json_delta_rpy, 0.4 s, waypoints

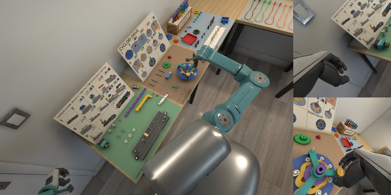R 349 -661 90, 0 0 -100, 46 -89 0, 38, tips 16 20 124, 24 73 125, 6 73 125. L 571 318 143, -1 0 -100, -95 30 1, 16, tips 15 -31 125, 24 -63 126, 7 -63 126. Base. Camera 156 47 916, 36 -33 -87, -83 -55 -13

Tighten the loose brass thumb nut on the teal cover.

{"right": {"position": {"x": -1.4, "y": -1.8, "z": 0.0}, "grip": 0.30, "thumb": {"thumb_x": 0.0, "thumb_y": 5.0, "thumb_z": 0.0}, "index": {"index_x": 0.0, "index_y": -4.0, "index_z": 0.0}, "middle": {"middle_x": 0.0, "middle_y": -5.0, "middle_z": 0.0}}, "left": {"position": {"x": 0.2, "y": -0.1, "z": -0.1}, "thumb": {"thumb_x": 0.1, "thumb_y": 0.6, "thumb_z": 0.0}, "index": {"index_x": 0.0, "index_y": -0.1, "index_z": 0.0}, "middle": {"middle_x": 0.0, "middle_y": -0.1, "middle_z": 0.0}}, "base": {"forward": 0.1, "left": 0.6, "turn_left": 0.0}}
